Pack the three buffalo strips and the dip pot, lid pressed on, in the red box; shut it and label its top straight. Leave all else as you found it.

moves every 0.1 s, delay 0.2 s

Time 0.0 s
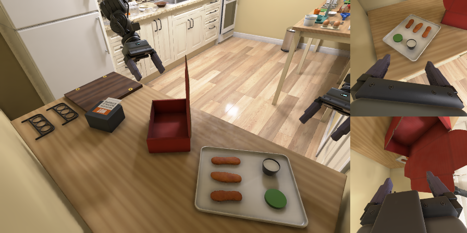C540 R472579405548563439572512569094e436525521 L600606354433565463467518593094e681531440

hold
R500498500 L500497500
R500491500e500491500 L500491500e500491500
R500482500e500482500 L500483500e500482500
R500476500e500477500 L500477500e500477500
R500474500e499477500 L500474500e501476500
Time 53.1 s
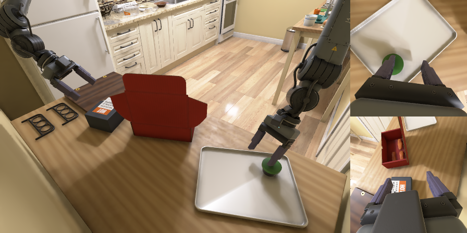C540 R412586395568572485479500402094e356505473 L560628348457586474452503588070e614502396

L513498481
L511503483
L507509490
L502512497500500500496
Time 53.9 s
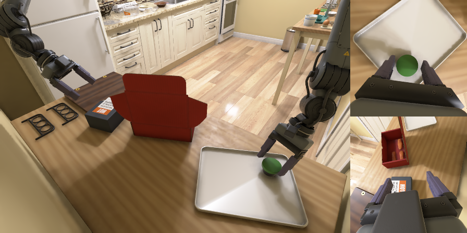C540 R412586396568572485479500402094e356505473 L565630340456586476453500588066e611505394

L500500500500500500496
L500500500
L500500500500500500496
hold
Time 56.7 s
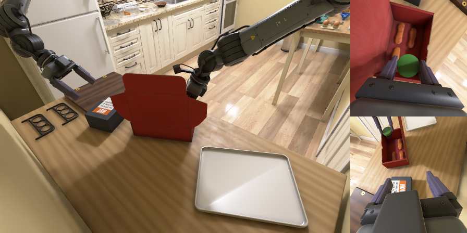C540 R412586395568572485479500402094e356505474 L494613402451587510520500598057e599519390

L499500500
hold
hold
hold
hold
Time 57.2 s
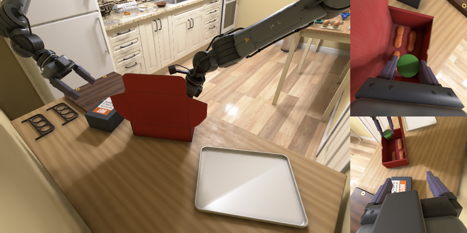C540 R412586395568572485479500402094e356505474 L492613402451587510520500598057e596522389

L500513500
L500526500
L500530500
L500529499
L500526500
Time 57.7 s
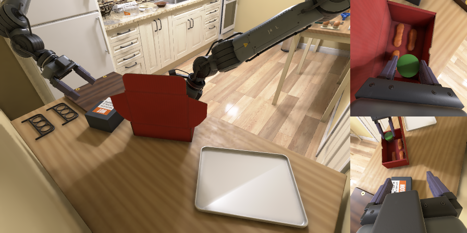C540 R412586395568572485479500402094e356505473 L492619403451587510520500598057e594524390

L500520501500500500511
L500513500
L500507500
hold
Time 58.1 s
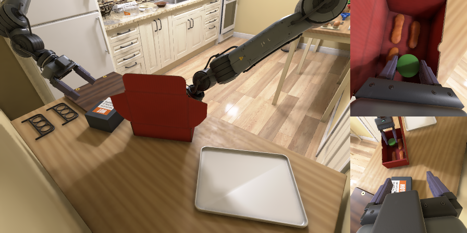C540 R412586396568572485479500402094e356505474 L492630402451587510520500598057e590529392

hold
hold
hold
hold
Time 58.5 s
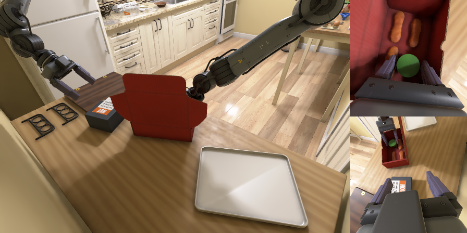C540 R412586395568572485479500402094e356505474 L492632402451587510520500598068e590530392

hold
L500482500
L499464500
L495459499500498501500
L488459501500497502460
L480458502500495503460
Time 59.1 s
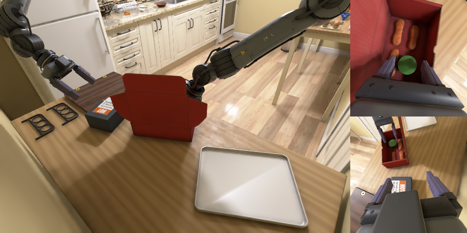C540 R412586395568572485479500402094e356505474 L491620402450586509519500598068e594525390

L474457502500492504460
L472456502500491505500
R501500500500500500460 L472456502500492505460
R507500498500500500460 L473456502500492504460
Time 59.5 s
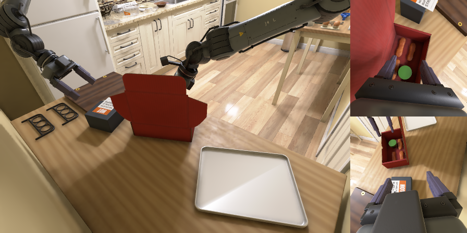C540 R412586395568572485479500402094e356505474 L482603403446584505510501600056e594523389

R513501497500500500460 L473456501499492504465
R516501496 L475458497499492505500e483502489
R517501495 L478460491500492505500
R516501495500499500460 L483463484500492504500
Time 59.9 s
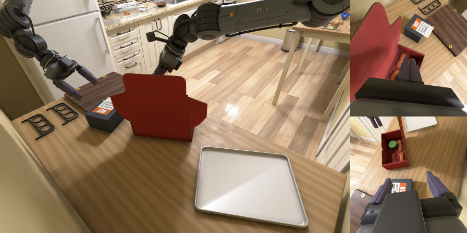C540 R416586395568572485479500402089e356506473 L470583404440580497497502600000e589525387

R515502496500499500460 L487466478500493503500
R516501495500500500470 L490469473500493504500
R517501495 L493473468500492504500
R516501496 L496485464500492504500
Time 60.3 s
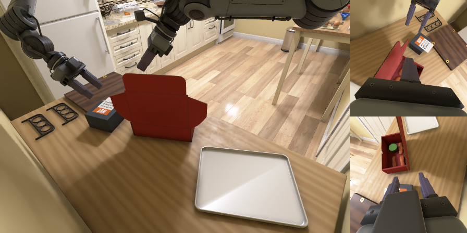C540 R423587393568572486480500402054e358508470 L463567396436576490485501599000e582523380

R515501496 L497497461500492504500
R509501498 L499502472
L499501485
hold
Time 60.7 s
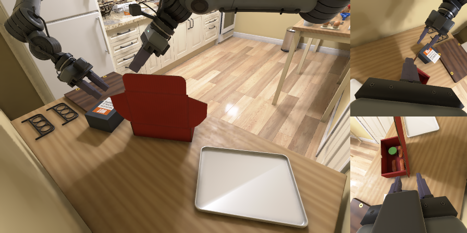C540 R430587391568572486479500402035e360511467 L461562380433572482474500596000e583519377

hold
hold
hold
hold
hold
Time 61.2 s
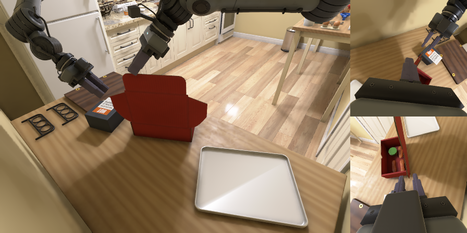C540 R430587391568572486479500402024e360511467 L461562378433572482474500597000e584519376

hold
R507507499
R515515498
R519519498 L501501500
R518518497500500500476
R513515497
